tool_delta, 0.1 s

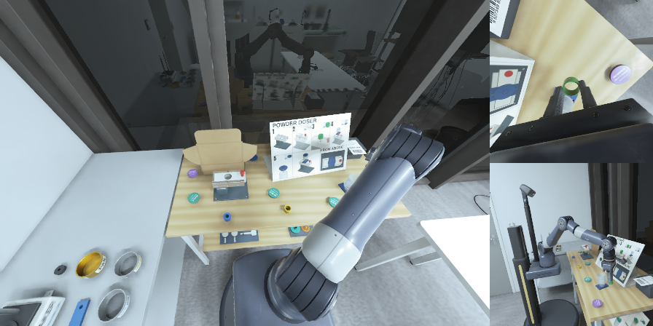R 586 600 481, -1 100 0, 82 1 -57, 32. Base. Camera 1498, 0 74 67, 100 0 0

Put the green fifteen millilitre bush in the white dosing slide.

R484480452500500499468 B500500500
